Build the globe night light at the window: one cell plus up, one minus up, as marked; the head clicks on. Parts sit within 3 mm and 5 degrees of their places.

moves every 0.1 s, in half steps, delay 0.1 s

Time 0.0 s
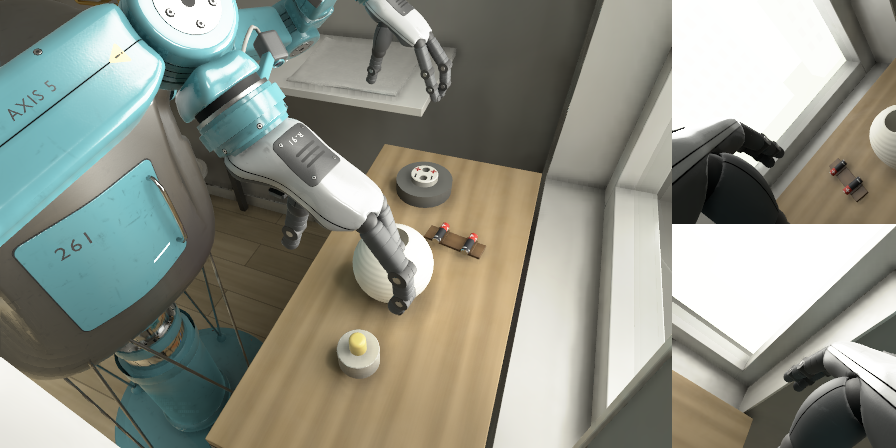C546 R495578312500600500583500444096t515488623i521606624m504606625e427543272 L520592414500600500417500556096t515512623i521394624m504394625e470590474

hold
B497501495
B491503483
B482505468
B474508453
B467511442
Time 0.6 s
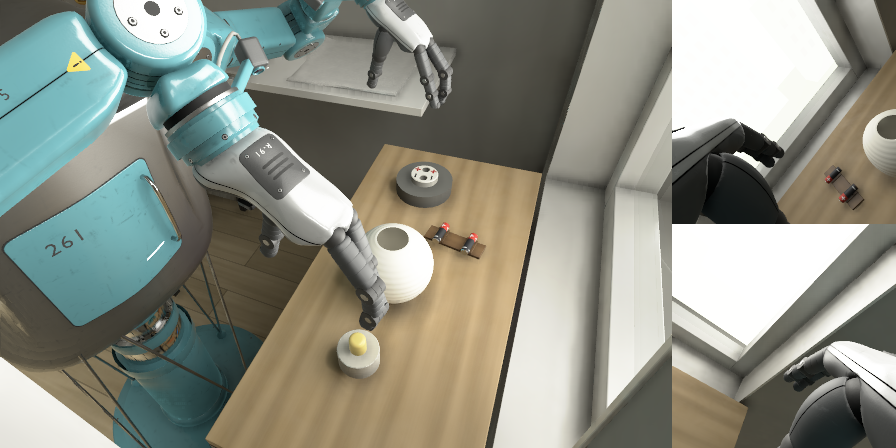C546 R488578309500600500579500438096t515488623i521606624m504606625e419543273 L519592409500600500422500562096t515512623i521394624m504394625e473590473

B464512435
B463512433
B464512435
B467511441
B473509451
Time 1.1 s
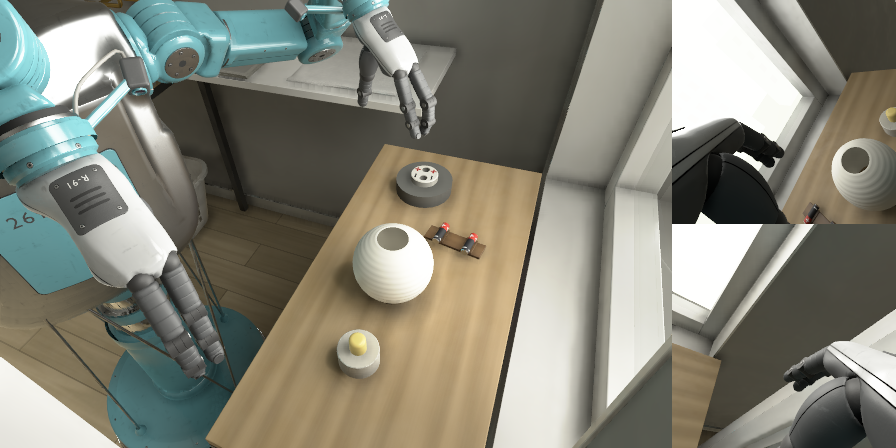C546 R457578303500600500561500421096t515488623i521606624m504606625e382543284 L511592392500600500439500579096t515512623i521394624m504394625e483590466

B481507464
B490504480
hold
hold
hold
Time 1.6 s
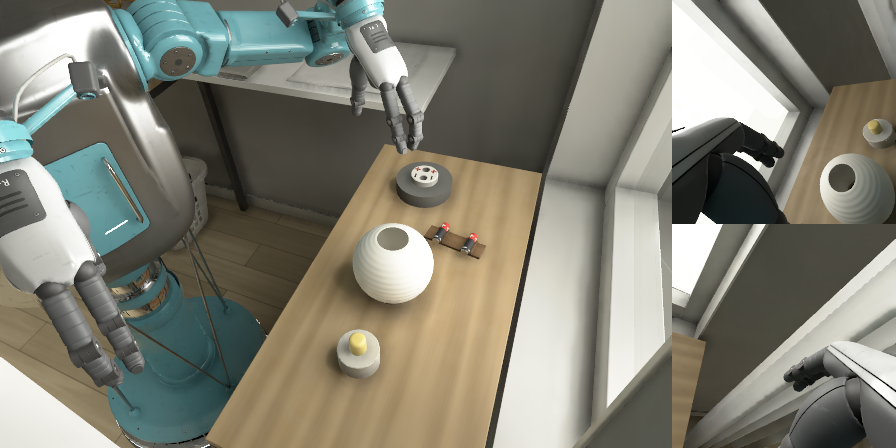C546 R446578303500600500553500416096t515488623i521606624m504606625e366543293 L508592386500600500447500585096t515512623i521394624m504394625e487590461

hold
hold
R500504500e503512497 L500504500
R502516499e511538491 L502516499e504524489
R503532497e517568486 L502530499e506548479
R502548496501500502500e522588482 L502544496501500502500e507566474
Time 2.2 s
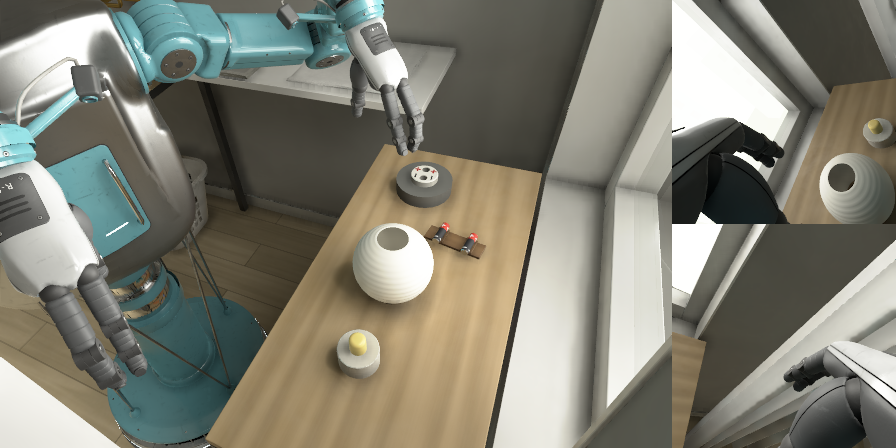C546 R446579303500600500554500416096t515488623i521606624m504606625e368546292 L508593386500600500447500585096t515512623i521394624m504394625e487592461

R500556497e522594482 L500554497e504572476
R500560500e523592484 L500558500e499574480
R500554500e523582487 L501552502e500568482
R500544500e520570489 L502544499e505558481
R500538500e520564489 L500540500e506554482
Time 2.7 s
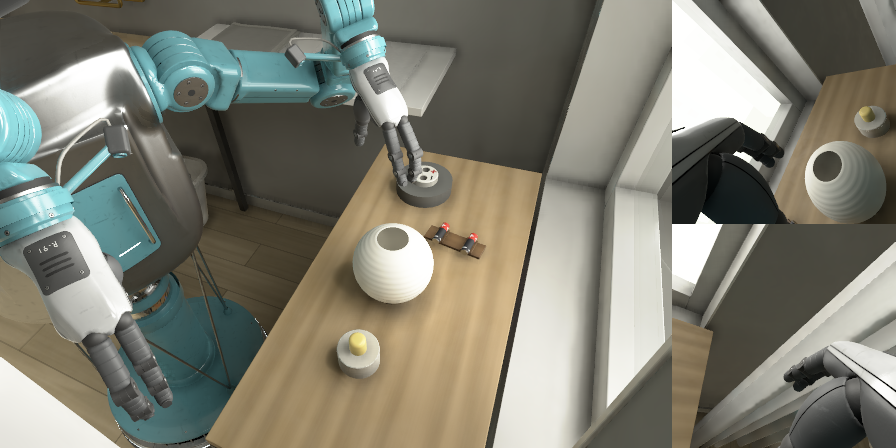C546 R446593302500600500554500416096t515488623i521606624m504606625e373570288 L509607386499600500447499585096t515512623i521394624m504394625e488610455

R500540500e520562489 L498542501e505558481
R500542503e513548487 L498542501e505558481
R500534503e510530487 L498534501e508550481
R497516503e507516489 L498518501499500498500e510536484
R497504503499500498500e503504495 L500506503e507516489
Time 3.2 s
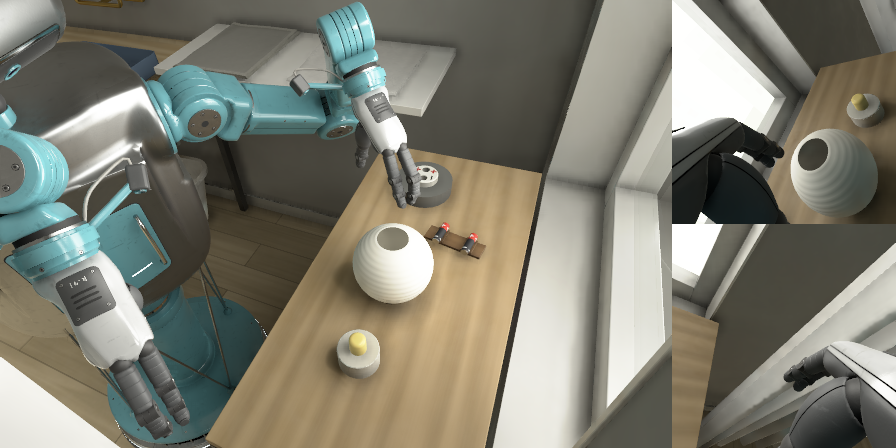C546 R446604302500600500553500415096t515488623i521606624m504606625e378584284 L508618386500600500447499585096t515512623i521394624m504394625e490627449

hold
R498500501500500500500
L500502500
hold
hold
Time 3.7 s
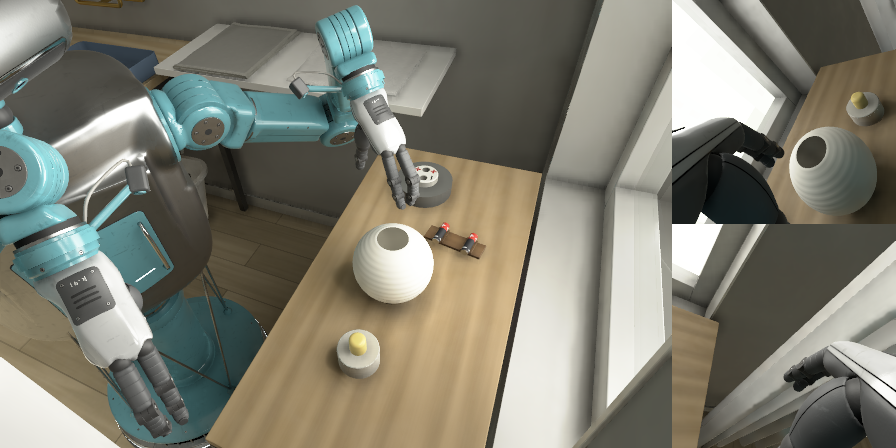C546 R446604303500600500553500415096t515488623i521606624m504606625e378584284 L508618386500600500447500585096t515512623i521394624m504394625e490627449

Li499500500m500505500
Li497500500m500529496
Li496500500m501553477
Li495500500m502553460
Lm501532455
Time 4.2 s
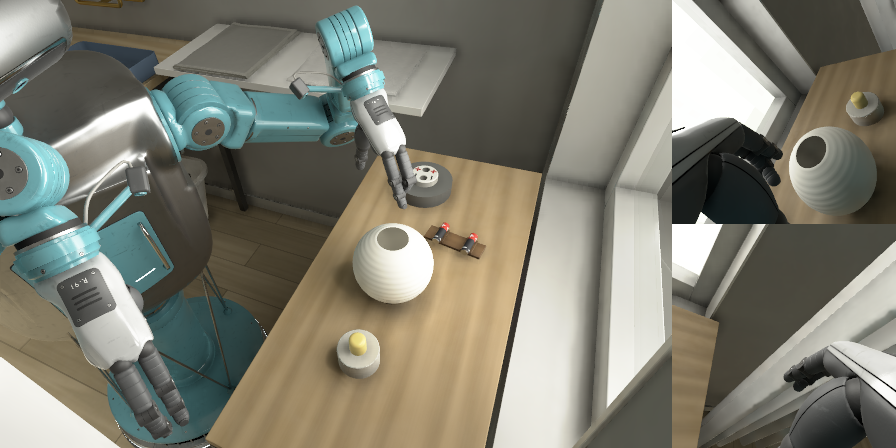C546 R446604303500600500553500415096t515488623i521606624m504606625e378584284 L508618386500600500447500585081t515512623i518395624m505436613e490627449

hold
hold
hold
hold
L503500500501506502500t500498501i500508502
